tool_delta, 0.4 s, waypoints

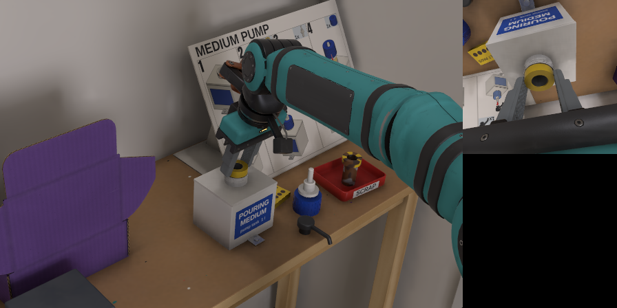R 45 703 1057, -20 95 22, -73 0 -68, 37. Camera 1639, 3 54 84, 100 -5 0

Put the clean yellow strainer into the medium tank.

R500500501500500500515
